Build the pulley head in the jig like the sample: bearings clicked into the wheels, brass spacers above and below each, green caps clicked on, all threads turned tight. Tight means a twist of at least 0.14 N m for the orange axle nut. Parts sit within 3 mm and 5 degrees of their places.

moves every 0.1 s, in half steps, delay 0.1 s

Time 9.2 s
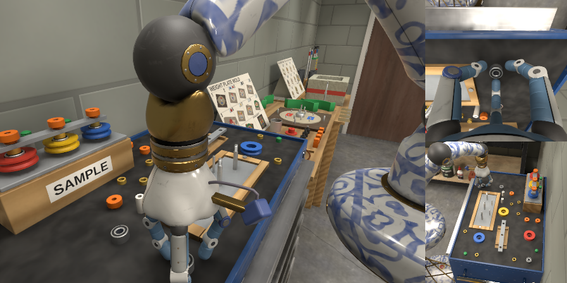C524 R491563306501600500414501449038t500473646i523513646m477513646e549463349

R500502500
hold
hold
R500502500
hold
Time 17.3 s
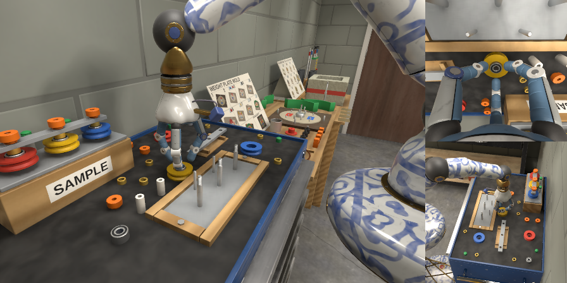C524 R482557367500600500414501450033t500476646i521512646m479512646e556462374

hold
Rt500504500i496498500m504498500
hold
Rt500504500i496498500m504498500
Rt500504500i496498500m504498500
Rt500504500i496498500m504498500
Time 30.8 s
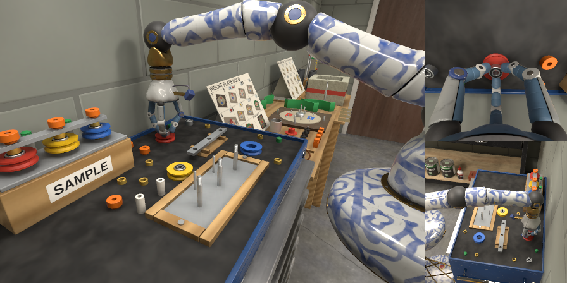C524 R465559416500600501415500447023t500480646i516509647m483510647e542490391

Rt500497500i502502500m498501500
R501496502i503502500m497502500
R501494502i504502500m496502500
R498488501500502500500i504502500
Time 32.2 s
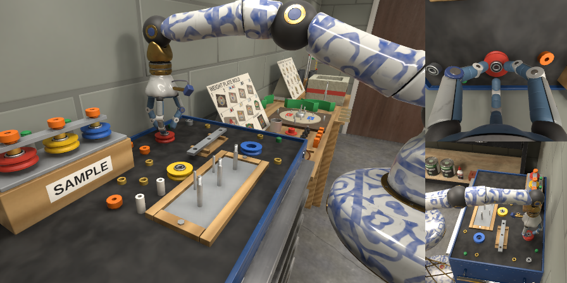C524 R465556416500600500414500449031t500476646i520512647m479512647e542490391

Rt500504500i496497500m505498500
Rt500504500i496497500m505498500
Rt500504500i496497500m505497500
Rt500504500i495498500m505497500
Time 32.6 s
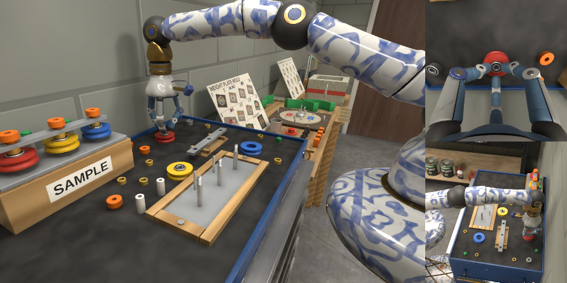C524 R465556416500600500414500449019t500482646i515509647m485509647e542490391

Rt500504501i495498500m505497500
Rt500504501i495498500m505497500
Rt500505500i495497500m505497500
Rt500506500i495497500m505497500
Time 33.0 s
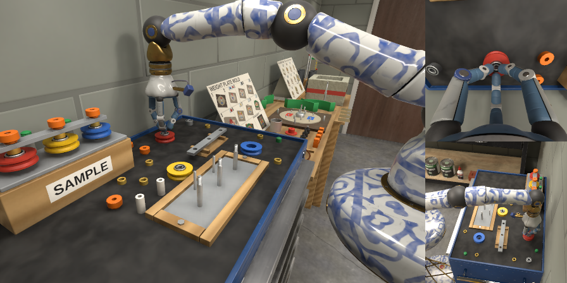C524 R465556416500600500414500449008t500487647i510506647m490506647e542490391

Rt500506500i495497500m505497500
R500504500t500506499m504498499
R498510501t500505497i494496496m507496496
R498514501t500505497i492495496m508496496
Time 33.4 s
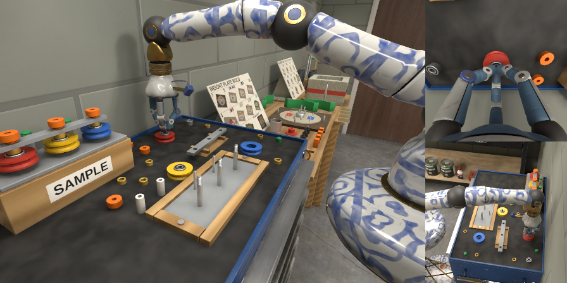C524 R465557416500600500414500449000t500492648i507504648m493504648e542490391

R498518501
R500518500t500505498m507496496
R500526500
R501530502
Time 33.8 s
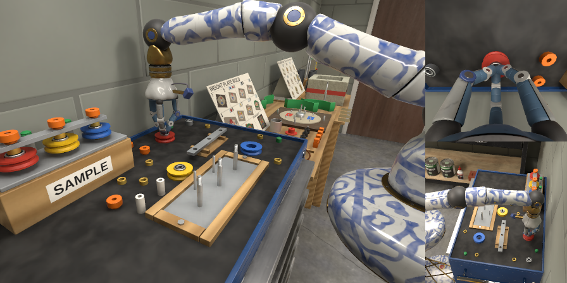C524 R464558416499600501414500449000t500492647i506503648m494503648e542491391

R501532502t500509496i489495494m511494494
R501534502t500517491i480489486m521489486
Rt500523485i472484477m529484477
R499528503
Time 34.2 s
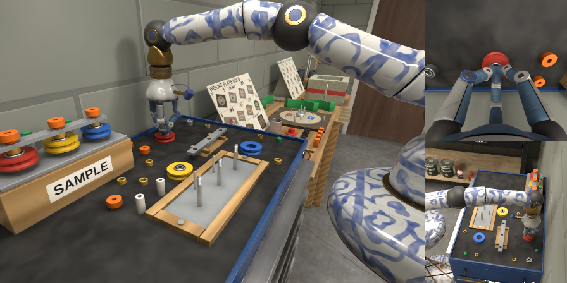C524 R464559416499600501414499449000t500493647i505503647m494503647e542491391

R501518502
R501508502
R501496502
R500492500
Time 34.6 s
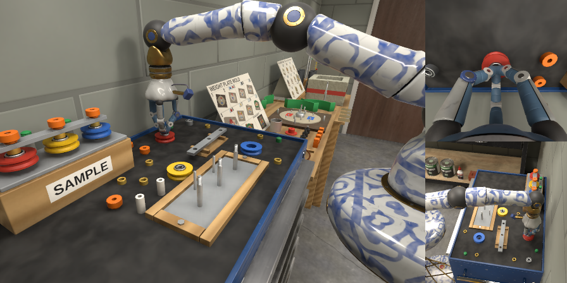C524 R464559416500600501414500449000t500494646i505503647m495503647e542491391

R502492499
hold
hold
hold
R503490507t500518488i476486481m524486480
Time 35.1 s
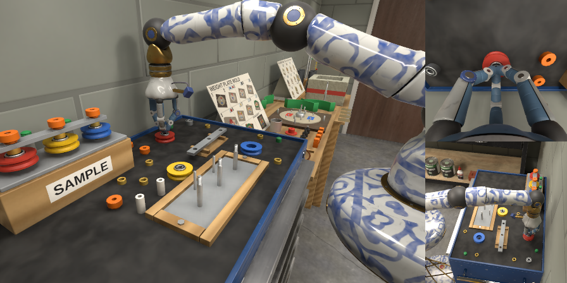C524 R464558416500600500414500449000t500494646i505503647m495503647e542491391

R509480518t500504495i491495491m509495491
R521480539t500488499i509505498m491506498
R531484559t500483500i516509500m485510500
R537490569
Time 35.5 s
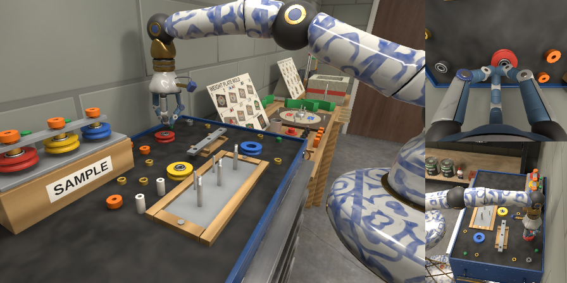C524 R467554422500600500414500449004t500488645i508504644m492504644e543490392

R537496569
R537498569i504502501m496502501
R535498570i501501500
R535498564
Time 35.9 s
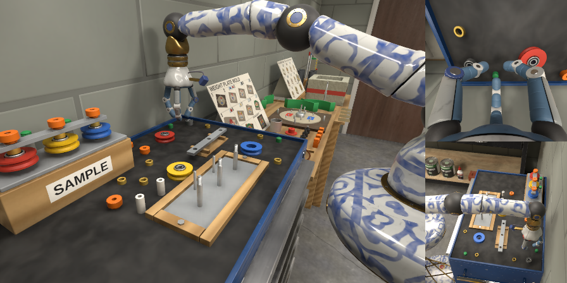C524 R475553436500600500414500449031t500476646i521511646m480512647e547491398

R529498555t500501501i499500500m500499500
R521498539
R514500527t500501500
R508498514
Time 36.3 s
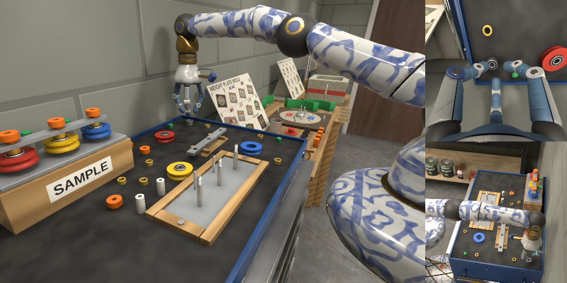C524 R480553447500600500414500449030t500477647i520511646m480511647e548495402

R503498507
hold
hold
hold
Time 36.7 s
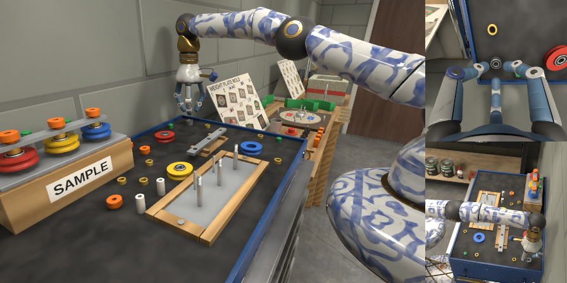C524 R481553448500600500414500449030t500477646i520511646m480511647e548497403

R499508503t500497500i503502500m498502500
R497516503t500496500m497502500
R495522504i503502500
R496522501
R498522501
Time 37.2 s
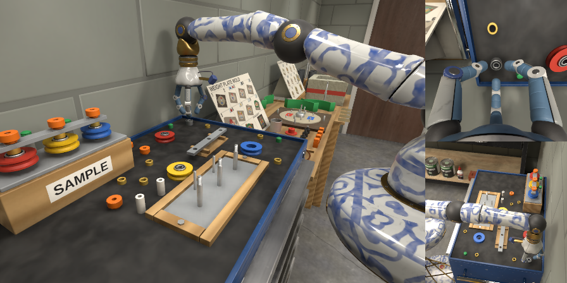C524 R480556449500600500414500449036t500474646i523513646m478513647e547499403

R500522500
R500520500
R502518499
R501512502
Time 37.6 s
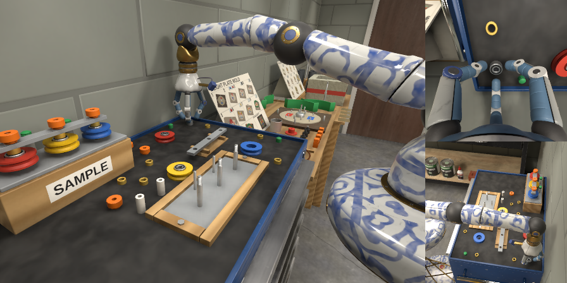C524 R480560449500600500414500449038t500473646i523513647m477513647e548499403

R501508502
R500504500
hold
hold
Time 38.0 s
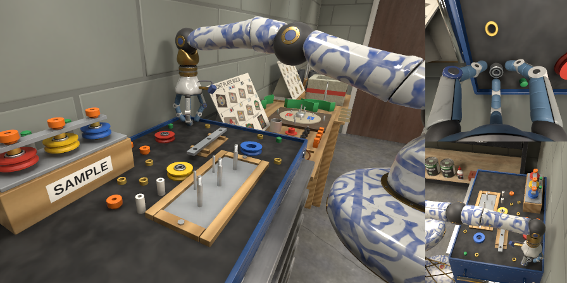C524 R480562449500600500414500449038t500473646i523513647m477513647e548500404

hold
Rt500502500i498499500m503498500
Rt500504500i496498500m505497500
Rt500504500
Rt500504500i496498500m505497500
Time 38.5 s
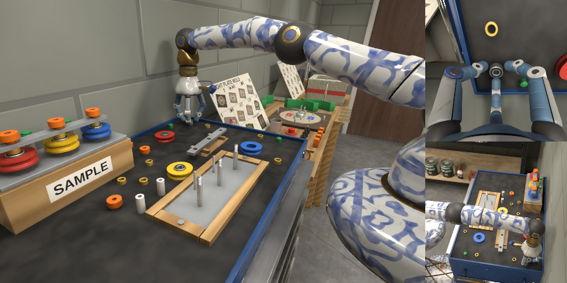C524 R480562449500600500414500449032t500476646i521512647m480512647e548499404

Rt500504500i496498500m505497500
Rt500504500i496498500m505497500
Rt500504500i496497500m505497499
Rt500502500i499500500m501499499
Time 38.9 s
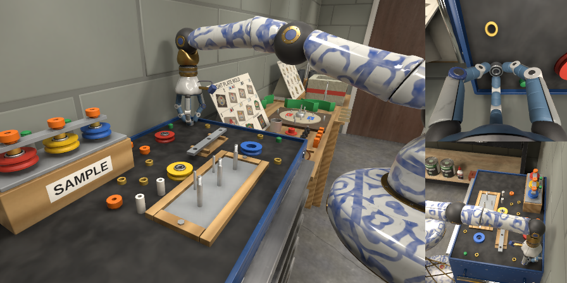C524 R480562449500600500414500449023t500480647i518510647m484509647e548499404

Rt500503499i496498498m505497498
Rt500505498i492496496m508495496
R500498500
R503492497t500505498i493496497
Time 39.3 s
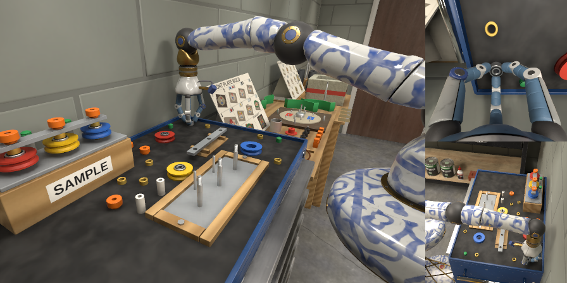C524 R480562449500600500414500449021t500481647i517510646m485508647e548499404

R507484491i494496497m507496496
R521478477
R536476459e555412503
R551478442e569398495
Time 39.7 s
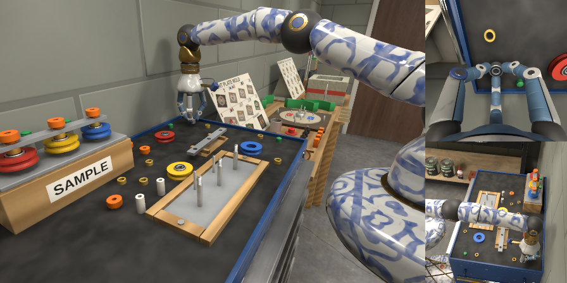C524 R483559446500600501414500449020t500481647i517509646m486508646e551493404

R559482431500500500500e569402485
R564486427
R565486424
R564486427
